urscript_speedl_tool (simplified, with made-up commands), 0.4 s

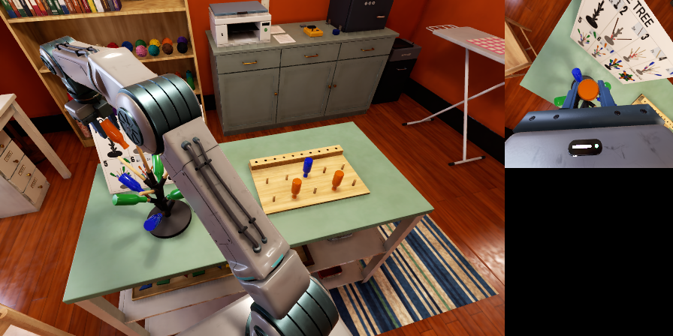R -417 430 582, -7 98 18, 53 -12 84, 33. Base. Head -28 46. Camera 788, 0 71 70, 100 0 0

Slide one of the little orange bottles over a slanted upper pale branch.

speedl(in_tool([0.066, -0.073, -0.003, 0.00, -0.03, -0.02]), a=5)
rq_move(201)
set_base([0.000, 0.000, 0.000])
set_head([0.00, 0.00])
